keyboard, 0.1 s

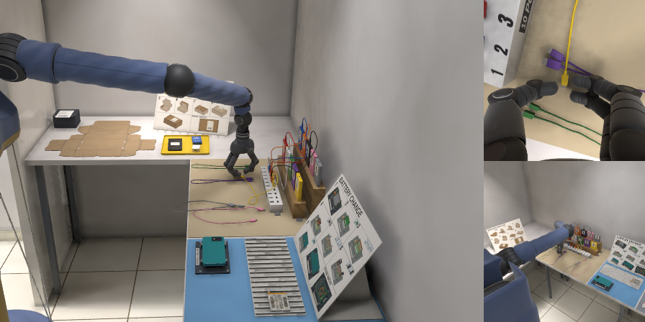R 25 994 2036, 0 100 0, -89 0 -45, 20, tips 0 -22 158, 15 21 160, -15 21 160. Base. Camera 1012, 1 42 91, 100 -3 0

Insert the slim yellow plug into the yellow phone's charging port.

> f5
